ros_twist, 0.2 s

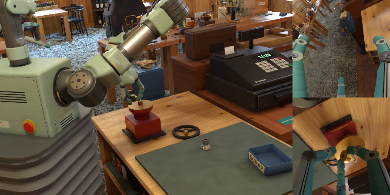R 383 -206 1067, 27 -3 -96, 96 -12 27, 28, tips 0 -21 146, 20 11 147, -20 11 147. L 419 239 1301, 82 -29 -50, -39 -91 -11, 142, tips 0 82 147, 71 -41 147, -71 -41 147. Base. Camera -832 -773 1590, 86 36 -36, 35 -93 -10

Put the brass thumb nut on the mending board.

right_twist: {linear: {x: -0.042, y: -0.130, z: 0.019}, angular: {x: 0.18, y: 0.40, z: -0.75}}
right_gripper: {position: 0.013}
right_thumb: {thumb_x: 0.000, thumb_y: 0.000, thumb_z: 0.000}
right_index: {index_x: -0.005, index_y: -0.001, index_z: -0.002}
right_middle: {middle_x: 0.000, middle_y: 0.000, middle_z: 0.000}
left_twist: {linear: {x: 0.001, y: 0.002, z: -0.001}, angular: {x: 0.00, y: 0.00, z: 0.00}}
left_gripper: {position: 0.142}
left_thumb: {thumb_x: 0.000, thumb_y: 0.000, thumb_z: 0.000}
left_index: {index_x: 0.000, index_y: 0.000, index_z: 0.000}
left_middle: {middle_x: 0.000, middle_y: 0.000, middle_z: 0.000}
cmd_vel: {linear: {x: 0.000, y: 0.000}, angular: {z: 0.00}}
